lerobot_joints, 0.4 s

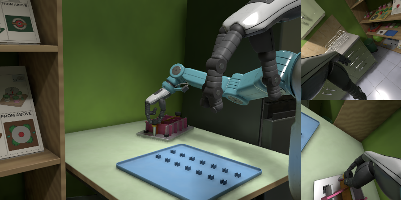R joints -43 52 88 58 88 -75 -51, 135 -793 76, 0 0 -100, 92 -38 0, 11, tips 11 27 125, 18 64 126, 7 43 71. L joints 110 6 -57 90 56 -115 67, 542 5 337, -1 0 -100, -100 0 1, 96, tips 15 12 123, 21 -106 124, 4 -106 125. Torso joints 192. Base. Camera 857 269 400, -54 -82 -18, -84 54 3
{"right_j1.pos": -43.4, "right_j2.pos": 52.4, "right_j3.pos": 87.9, "right_j4.pos": 58.1, "right_j5.pos": 88.3, "right_j6.pos": -75.3, "right_j7.pos": -50.6, "right_grip.pos": 12, "right_thumb_x.pos": 11.4, "right_thumb_y.pos": 27.0, "right_thumb_z.pos": 124.8, "right_index_x.pos": 18.1, "right_index_y.pos": 63.7, "right_index_z.pos": 126.0, "right_middle_x.pos": 6.7, "right_middle_y.pos": 43.2, "right_middle_z.pos": 71.4, "left_j1.pos": 110.0, "left_j2.pos": 6.2, "left_j3.pos": -57.2, "left_j4.pos": 90.3, "left_j5.pos": 56.4, "left_j6.pos": -115.3, "left_j7.pos": 67.2, "left_grip.pos": 100, "left_thumb_x.pos": 15.2, "left_thumb_y.pos": 12.0, "left_thumb_z.pos": 123.1, "left_index_x.pos": 21.2, "left_index_y.pos": -105.7, "left_index_z.pos": 124.2, "left_middle_x.pos": 4.1, "left_middle_y.pos": -106.2, "left_middle_z.pos": 125.3, "t1.pos": 191.9, "forward.pos": 0.0, "left.pos": 0.0, "turn_left.pos": 0.0}

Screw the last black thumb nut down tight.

{"right_j1.pos": -43.5, "right_j2.pos": 52.4, "right_j3.pos": 87.9, "right_j4.pos": 58.2, "right_j5.pos": 88.2, "right_j6.pos": -75.3, "right_j7.pos": -50.5, "right_grip.pos": 18, "right_thumb_x.pos": 17.3, "right_thumb_y.pos": 22.7, "right_thumb_z.pos": 124.0, "right_index_x.pos": 14.6, "right_index_y.pos": 68.3, "right_index_z.pos": 125.4, "right_middle_x.pos": 6.8, "right_middle_y.pos": 43.2, "right_middle_z.pos": 71.5, "left_j1.pos": 110.0, "left_j2.pos": 6.2, "left_j3.pos": -57.2, "left_j4.pos": 90.3, "left_j5.pos": 56.4, "left_j6.pos": -115.3, "left_j7.pos": 67.2, "left_grip.pos": 100, "left_thumb_x.pos": 15.2, "left_thumb_y.pos": 12.0, "left_thumb_z.pos": 123.1, "left_index_x.pos": 21.2, "left_index_y.pos": -105.7, "left_index_z.pos": 124.2, "left_middle_x.pos": 4.1, "left_middle_y.pos": -106.2, "left_middle_z.pos": 125.3, "t1.pos": 191.9, "forward.pos": 0.2, "left.pos": 0.0, "turn_left.pos": 0.0}
